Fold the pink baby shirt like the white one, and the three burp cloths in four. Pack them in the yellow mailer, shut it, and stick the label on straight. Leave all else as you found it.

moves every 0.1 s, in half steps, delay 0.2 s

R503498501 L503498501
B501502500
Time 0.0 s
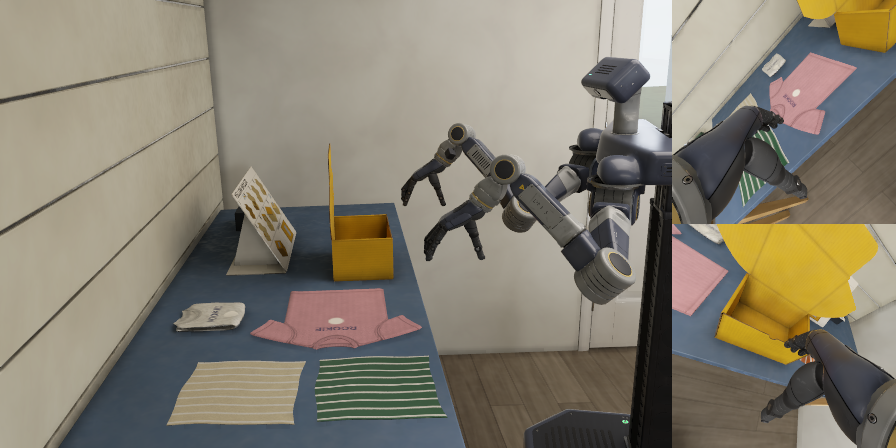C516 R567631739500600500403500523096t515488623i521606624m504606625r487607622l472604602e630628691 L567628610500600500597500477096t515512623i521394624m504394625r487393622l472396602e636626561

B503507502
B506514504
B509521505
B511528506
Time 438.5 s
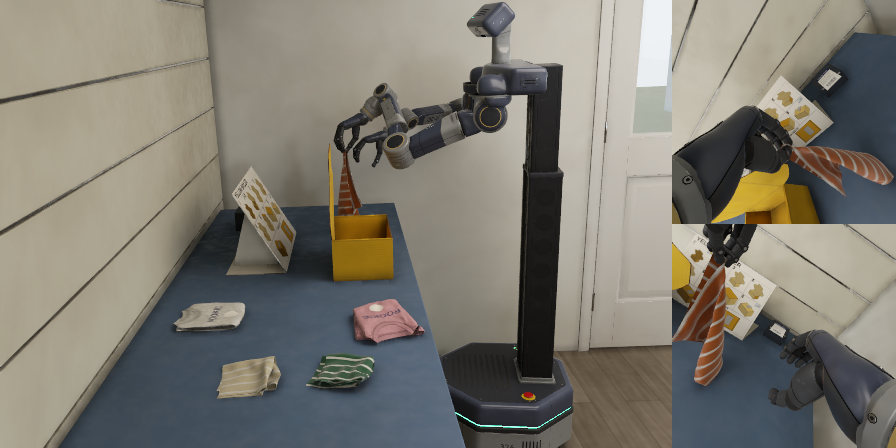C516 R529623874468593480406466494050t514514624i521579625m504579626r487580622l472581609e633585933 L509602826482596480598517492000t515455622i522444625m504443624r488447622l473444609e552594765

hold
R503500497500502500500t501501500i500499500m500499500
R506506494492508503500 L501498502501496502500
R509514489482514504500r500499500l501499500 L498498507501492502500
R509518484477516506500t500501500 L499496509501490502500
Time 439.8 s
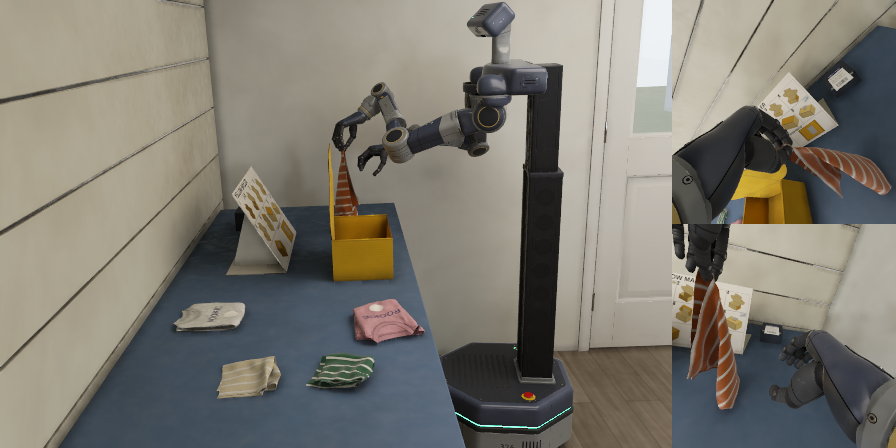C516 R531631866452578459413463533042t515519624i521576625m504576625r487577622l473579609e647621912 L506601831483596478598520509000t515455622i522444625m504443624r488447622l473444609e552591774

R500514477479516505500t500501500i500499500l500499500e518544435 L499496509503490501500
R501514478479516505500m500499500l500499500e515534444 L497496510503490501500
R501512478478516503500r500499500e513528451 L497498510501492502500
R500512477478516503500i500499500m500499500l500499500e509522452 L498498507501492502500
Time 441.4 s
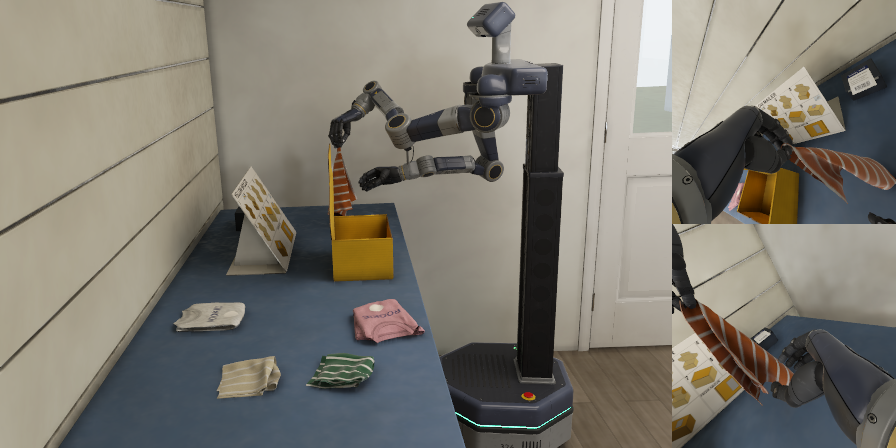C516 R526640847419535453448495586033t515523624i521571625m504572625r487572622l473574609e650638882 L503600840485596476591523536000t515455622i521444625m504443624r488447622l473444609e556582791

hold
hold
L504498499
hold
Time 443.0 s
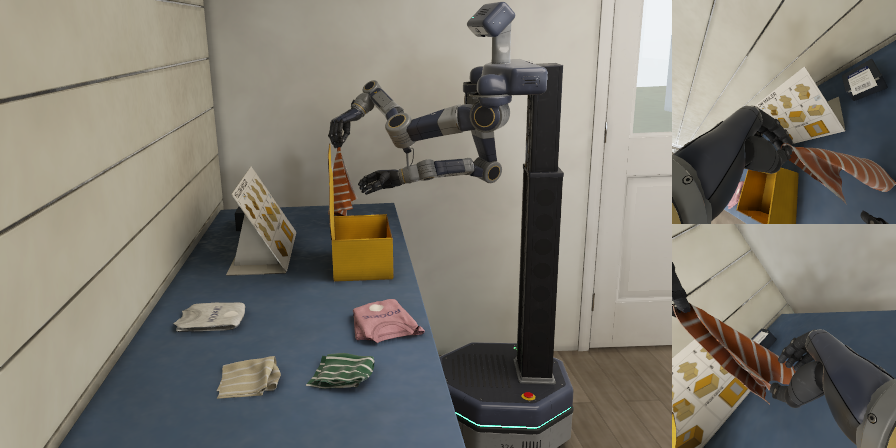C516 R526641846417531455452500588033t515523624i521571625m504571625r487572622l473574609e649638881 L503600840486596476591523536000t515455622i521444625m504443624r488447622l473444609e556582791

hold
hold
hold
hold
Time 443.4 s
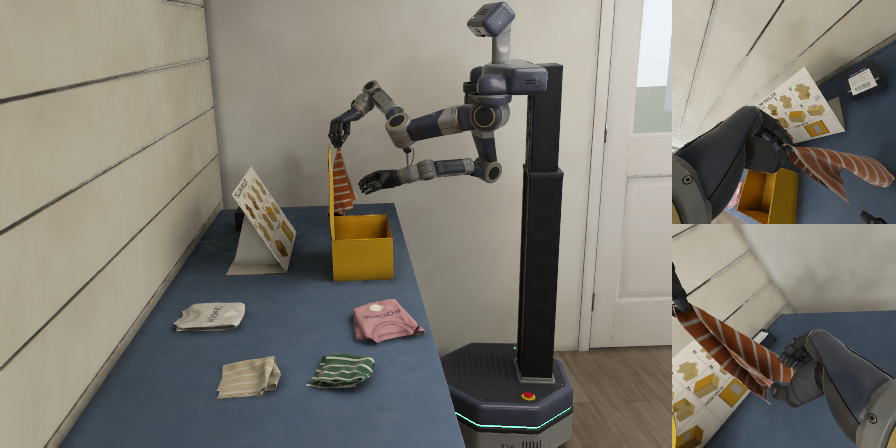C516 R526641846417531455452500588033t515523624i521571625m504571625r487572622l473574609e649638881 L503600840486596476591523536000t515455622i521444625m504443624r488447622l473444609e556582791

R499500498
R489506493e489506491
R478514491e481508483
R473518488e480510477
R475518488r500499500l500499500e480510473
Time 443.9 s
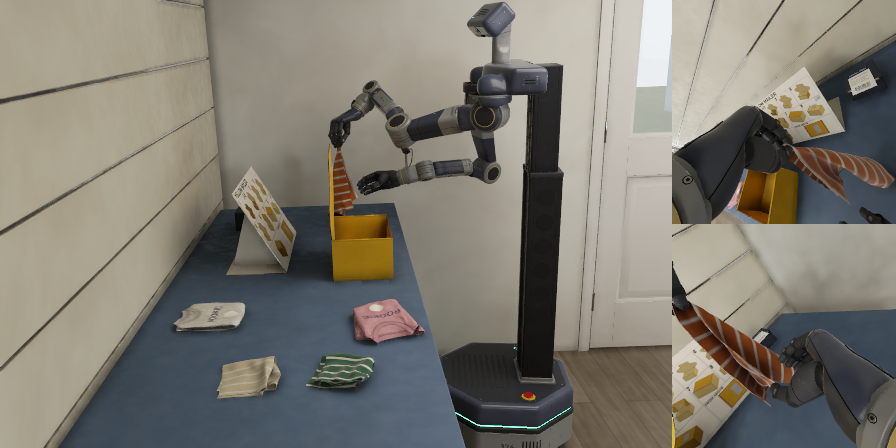C516 R524642845417531455452500588034t515523624i521571625m504571625r487572622l473574609e648639880 L503600840486596476591523536000t515455622i521444625m504443624r488447622l473444609e556582791

R476514487t500505500i500498500m500499500e485510469
R479508488t500501500i500499500r500498500
R480506486t500503500i500498500m500498500r500499500
R480506486t500499500i500501500m500499500r500499500l500499500
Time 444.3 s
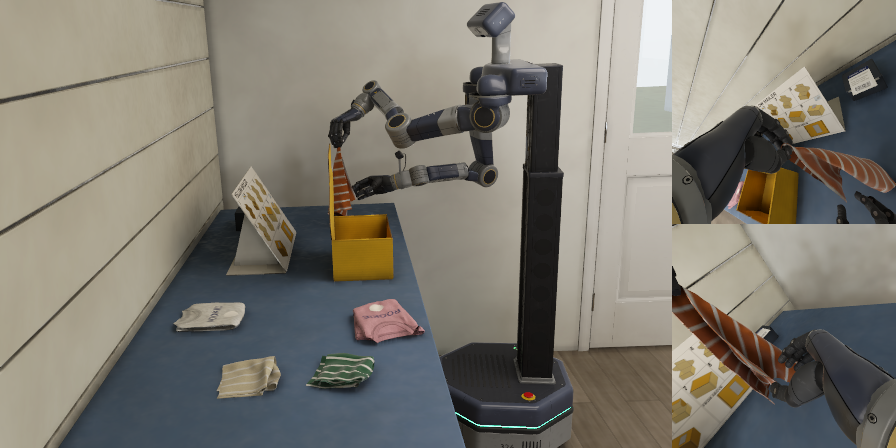C516 R517646842417531455452500588030t515525624i521570625m504571625r487571622l473573609e643641873 L503600840486596476591523536000t515455622i521444625m504443624r488447622l473444609e556582791

R480506486i500499500m500499500
R483506489
R491504492i500499500
hold
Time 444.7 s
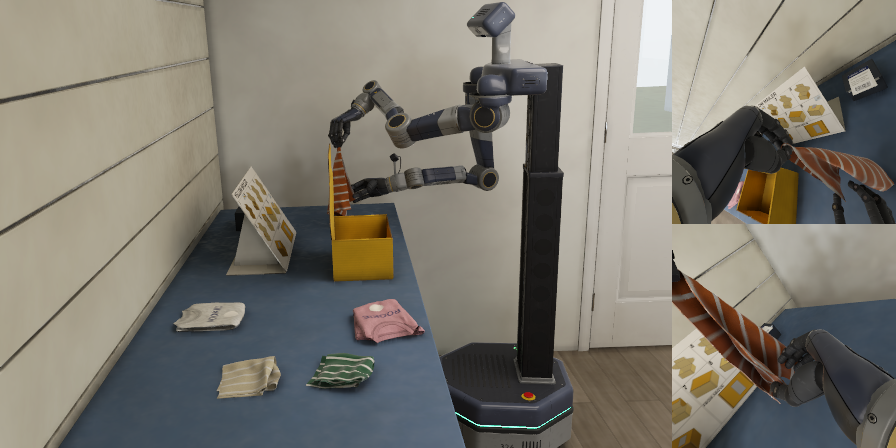C516 R513647840417531455452500588030t515524624i521569625m504569625r487570622l473572609e642642862 L503600840486596476591523536000t515455622i521444625m504443624r488447622l473444609e556582791

hold
Rt500502500i500498500m500497500r500497500l500497500
Rt500504500i500499500m500499500
Rt500502500i500498500m500498500
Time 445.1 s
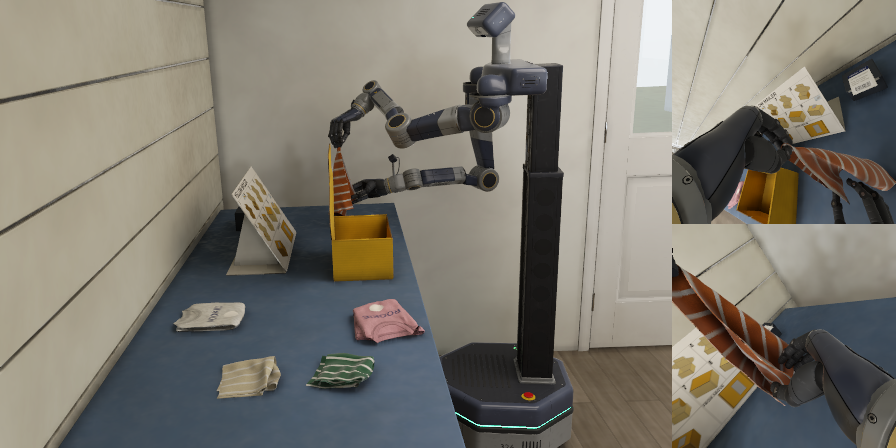C516 R512648839417531455452500588029t515525624i521569625m504569625r487570622l472572609e641642861 L503600840486596476591523536000t515455622i521444625m504443624r488447622l473444609e556582791

Rt500503500i500498500
Rm500497500r500497500l500497500
Rt500503500m500499500
Rt500507498i500497499m500498499r500498500l500498500
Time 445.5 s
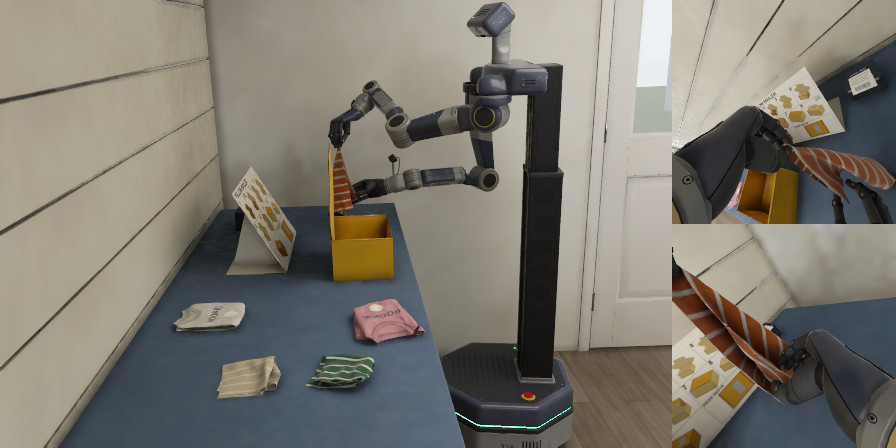C516 R512648839417531455452500588023t515528624i521566625m504567625r487567622l472569609e641642861 L503600840486596476591523536000t515455622i521444625m504443624r488447622l473444609e556582791

Rt500501500i500499500m500499500
Rt500504499i500498500m500498500r500496500l500496500
Rt500499501i500498501m500497501r500498500l500497500
Rt500502500i500499500m500499500r500496500l500496500
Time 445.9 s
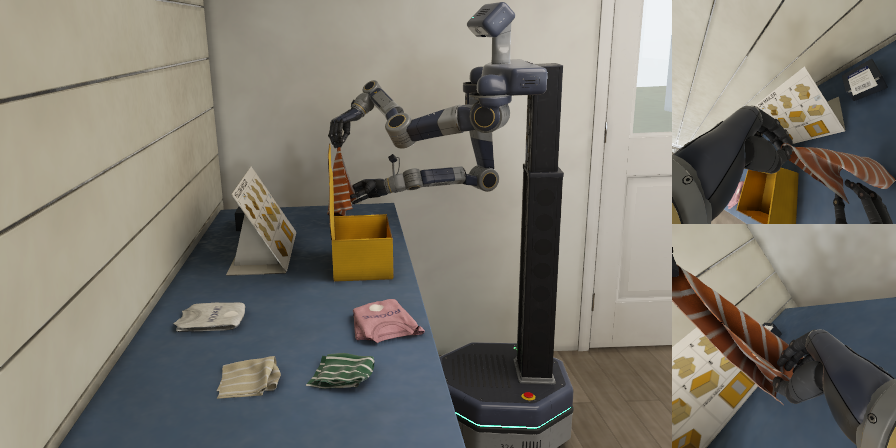C516 R512648839417531455452500588018t515532624i521565625m504565625r487564622l472566609e641642861 L503600840486596476591523536000t515455622i521444625m504443624r488447622l473444609e556582791

Rt500499501i500498500m500498500r500500499l500501500
Rt500502499r500498500l500498500
Rt500501500i500498500m500497500
Rt500502500i500499500m500499500
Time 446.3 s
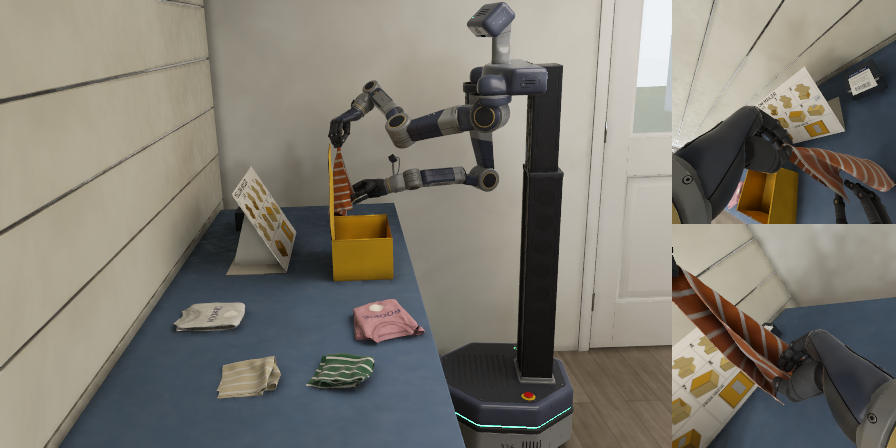C516 R512648839417531455452500588014t515533624i521562625m504562625r487561621l472564609e641642861 L503600840486596476591523536000t515455622i521444625m504443624r488447622l473444609e556582791

Rt500506499i500497499m500499499r500497500l500497500
Rt500499500i500499500m500499500r500497500
Rt500503499i500498499m500498499r500496500l500496500
Rt499498501i500499501m500499501r500501500l500502500
Rt500501500i500500501m500501500r500499500l500499500
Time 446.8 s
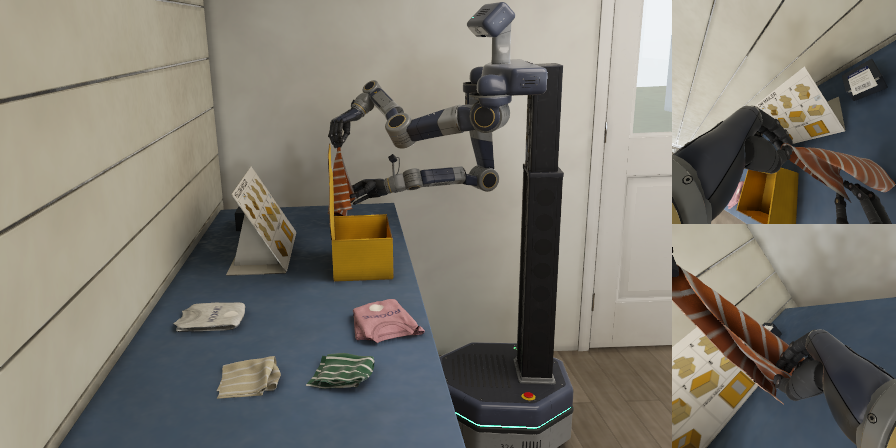C516 R512648839417531455452500588009t515536623i521560625m504560625r487558622l472560609e641642861 L503600840486596476591523536000t515455622i521444625m504443624r488447622l473444609e556582791

Rt500506499i500498500m500499500r500503500l500503500
Rt500499501i500499500m500499500
Rt500500501i500498500m500497500r500499500l501500500
Rt500499500i500498500m500499500r500498500l500498500
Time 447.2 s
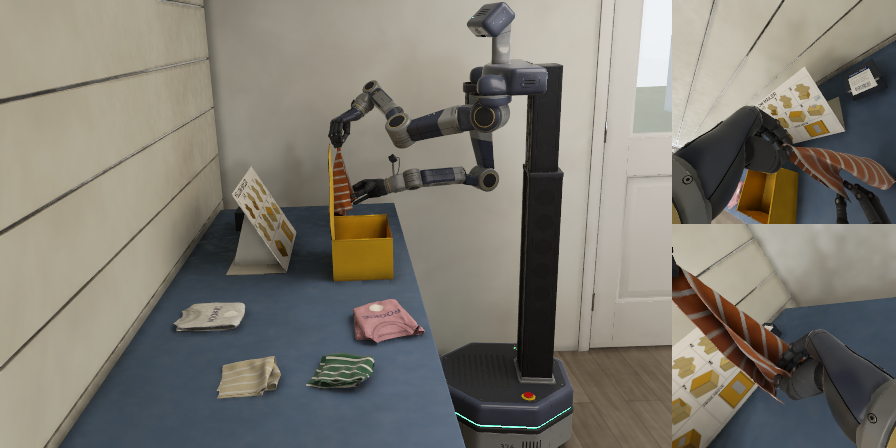C516 R512648839417531455452500588005t515539623i521558625m504559625r487559622l472561609e641642861 L503600840486596476591523536000t515455622i521444625m504443624r488447622l473444609e556582791

Rt500502500i500497500m500497500r500497500l500496500
Rt500504500i500495500m500496500r500495500l500495500
Ri500495500m500496500r500495500l500494500
Rt500504500i500494500m500495500r500495500l500494500
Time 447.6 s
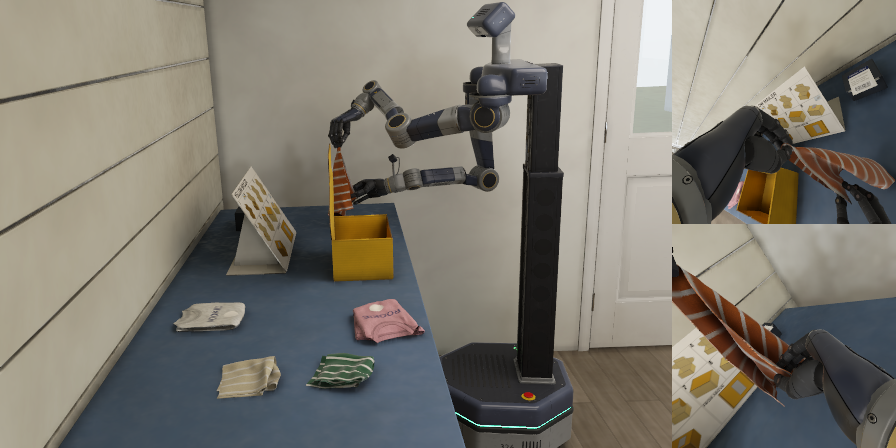C516 R512648839417531455452500588002t515538624i521555626m504556625r487556622l472557609e641642861 L503600840486596476591523536000t515455622i521444625m504443624r488447622l473444609e556582791

Rt500504500i500494499m500495500r500495500l500494500
Rt500506500i500493498m500495500r500495500
Rt500507499m500495500r500496500
Rt500507498m500499499
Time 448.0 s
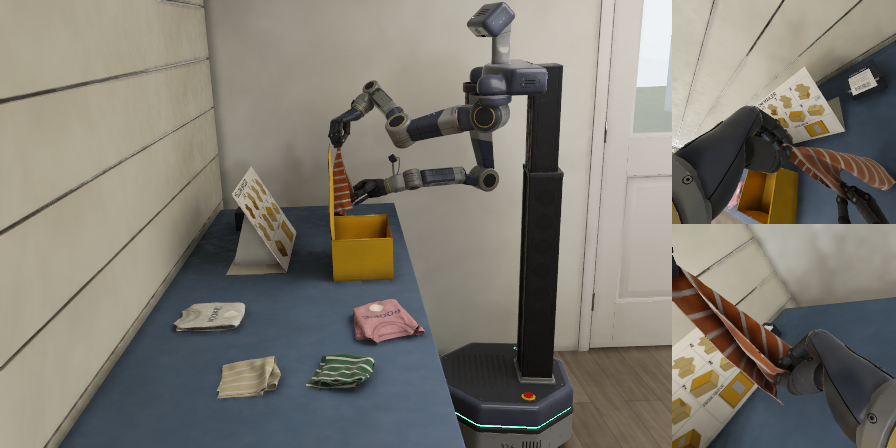C516 R512648839417531455452500588000t515539625i522553626m504551626r487549622l472550610e641642861 L503600840486596476591523536000t515455622i521444625m504443624r488447622l473444609e556582791

Rt501512496i499491497m500497498
Rt502517494i498489496m500496498
Rt502517494m500496498
hold
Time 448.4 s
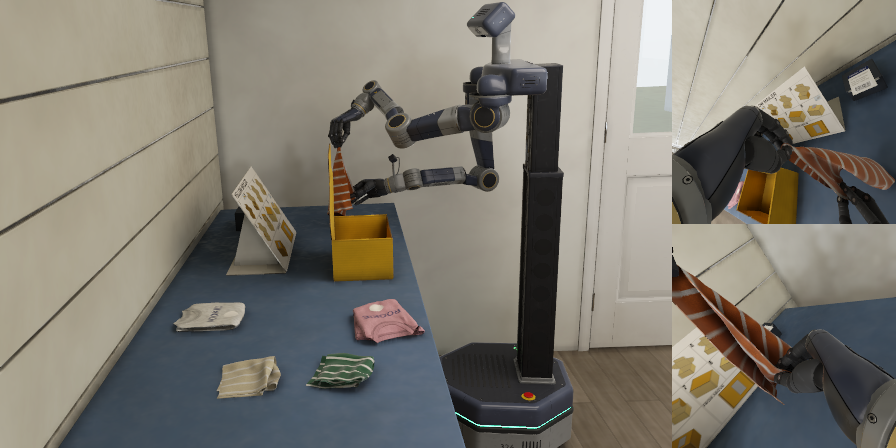C516 R512648839417531455452500588000t515540625i522552626m504550626r487547622l472549610e641642861 L503600840486596476591523536000t515455622i521444625m504443624r488447622l473444609e556582791

hold
hold
hold
hold
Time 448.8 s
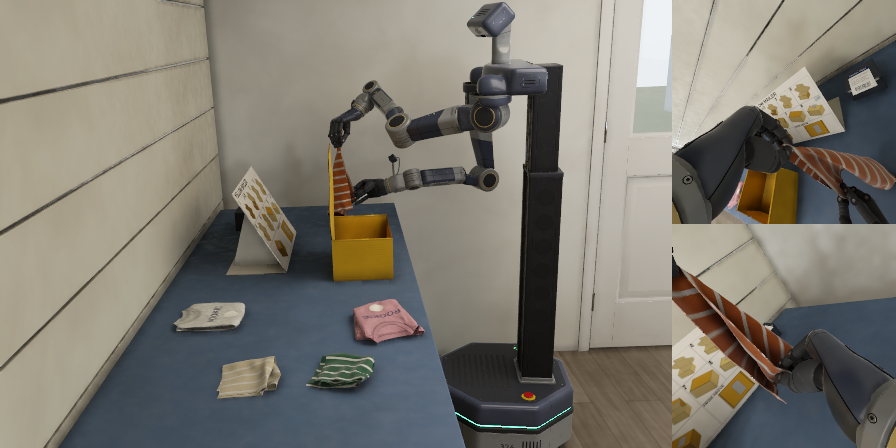C516 R512648839417531455452500588000t514540625i521551626m504550625r487547622l472549610e641642861 L503600840486596476591523536000t515455622i521444625m504443624r488447622l473444609e556582791

R502498499
R503496508
R503492514
R504490518
R506492517
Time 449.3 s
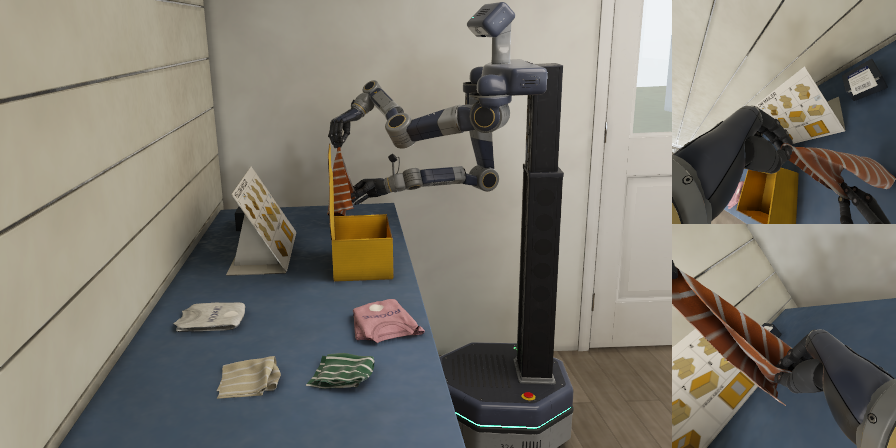C516 R512647841417531455452500588000t514540625i521551626m504550625r487547622l472549610e642642862 L503600840486596476591523536000t515455622i521444625m504443624r488447622l473444609e556582791

R504494511
R503496501
hold
hold
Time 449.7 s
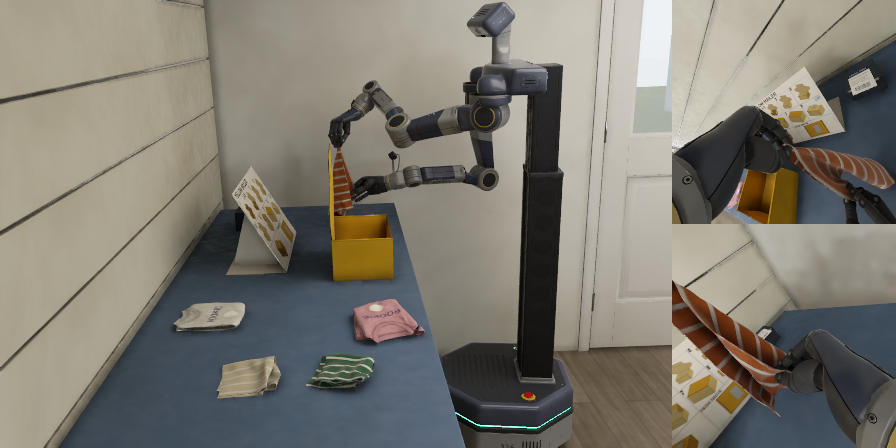C516 R512646844417531455452500588000t514540625i521551626m504550625r487547622l472549610e642642864 L503600840486596476591523536000t515455622i521444625m504443624r488447622l473444609e556582791

hold
hold
hold
hold
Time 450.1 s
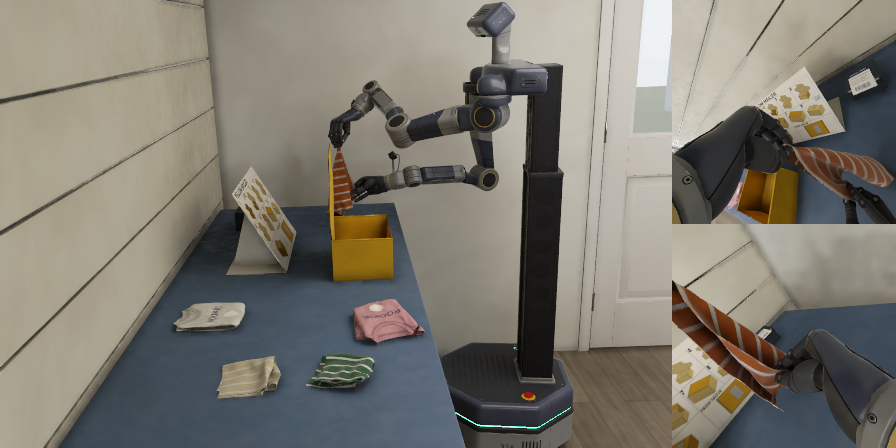C516 R512646843417531455452500588000t514540625i521551626m504550625r487547622l472549610e642642864 L503600840486596476591523536000t515455622i521444625m504443624r488447622l473444609e556582791

hold
hold
hold
hold
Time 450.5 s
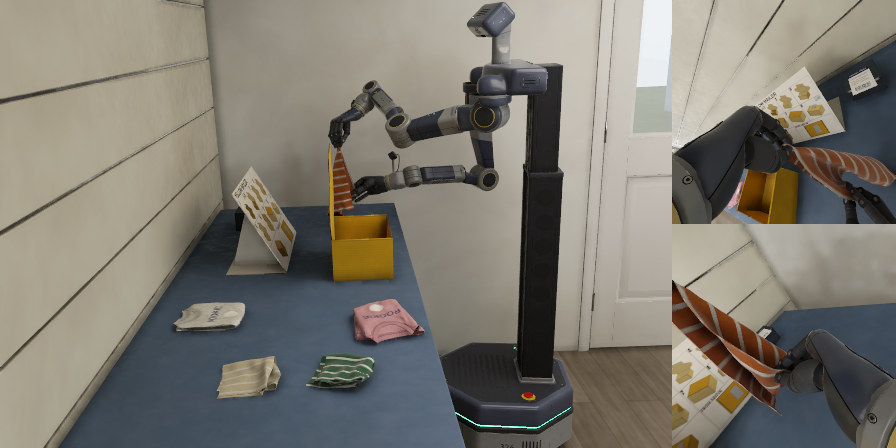C516 R512646843417531455452500588000t514540625i521551626m504550625r487547622l472549610e642642864 L503600840486596476591523536000t515455622i521444625m504443624r488447622l473444609e556582791

hold
hold
hold
hold
